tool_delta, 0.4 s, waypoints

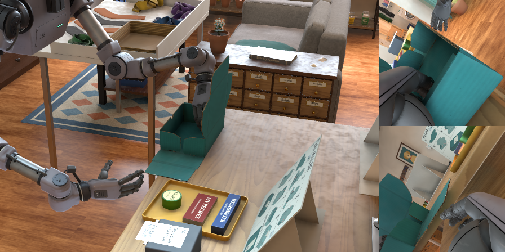R -183 957 1542, 47 -13 87, 88 8 -47, 96, tips 15 -13 123, 26 106 124, 5 106 125, -16 106 122, -39 99 105. L 87 919 1819, 36 93 -12, 38 -3 93, 73, tips 15 -3 124, 24 -91 126, 5 -91 125, -15 -91 122, -37 -91 108. Base. Camera 1781, 1 46 89, 100 -2 0

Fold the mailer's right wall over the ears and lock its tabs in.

R500527502498511507500t500500500i500500500m500500500r500499500l499503498 L507499511496500501501t500500500i500497500m500500500r499500500l500500500 B500500500
